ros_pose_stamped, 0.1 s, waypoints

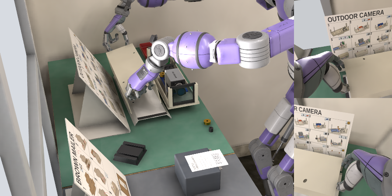R 650 -325 96, -18 41 -89, 97 -9 -24, 52, tips 14 13 124, 23 80 125, 7 81 125, -10 41 66. L 639 55 97, -15 -42 -89, -96 -16 24, 52, tips 13 -14 124, 24 -81 125, 6 -81 125, -10 -40 67. Base. Camera 900 1457 959, -17 -83 -53, -97 23 -6
right_pose: {position: {x: 0.6496, y: -0.3249, z: 0.0963}, orientation: {x: -0.737, y: -0.636, z: -0.068, w: 0.220}}
right_gripper: {position: 0.0521}
right_thumb: {thumb_x: 0.0136, thumb_y: 0.0132, thumb_z: 0.1243}
right_index: {index_x: 0.0234, index_y: 0.0800, index_z: 0.1252}
right_middle: {middle_x: 0.0068, middle_y: 0.0806, middle_z: 0.1247}
right_ring: {ring_x: -0.0099, ring_y: 0.0406, ring_z: 0.0658}
left_pose: {position: {x: 0.6390, y: 0.0549, z: 0.0967}, orientation: {x: 0.758, y: -0.609, z: 0.075, w: 0.219}}
left_gripper: {position: 0.0520}
left_thumb: {thumb_x: 0.0134, thumb_y: -0.0136, thumb_z: 0.1243}
left_index: {index_x: 0.0238, index_y: -0.0806, index_z: 0.1252}
left_middle: {middle_x: 0.0064, middle_y: -0.0806, middle_z: 0.1250}
left_ring: {ring_x: -0.0099, ring_y: -0.0403, ring_z: 0.0666}
base: {forward: 0.0000, left: 0.0000, turn_left: 0.000}

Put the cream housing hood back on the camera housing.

right_pose: {position: {x: 0.6491, y: -0.3200, z: 0.1059}, orientation: {x: -0.734, y: -0.638, z: -0.070, w: 0.222}}
right_gripper: {position: 0.0532}
right_thumb: {thumb_x: 0.0213, thumb_y: 0.0122, thumb_z: 0.1242}
right_index: {index_x: 0.0249, index_y: 0.0789, index_z: 0.1250}
right_ring: {ring_x: -0.0099, ring_y: 0.0410, ring_z: 0.0643}
left_pose: {position: {x: 0.6388, y: 0.0511, z: 0.1063}, orientation: {x: 0.757, y: -0.611, z: 0.076, w: 0.219}}
left_gripper: {position: 0.0524}
left_thumb: {thumb_x: 0.0208, thumb_y: -0.0121, thumb_z: 0.1245}
left_index: {index_x: 0.0247, index_y: -0.0799, index_z: 0.1252}
left_middle: {middle_x: 0.0064, middle_y: -0.0805, middle_z: 0.1259}
left_ring: {ring_x: -0.0099, ring_y: -0.0403, ring_z: 0.0667}
base: {forward: 0.0006, left: 0.0000, turn_left: 0.000}
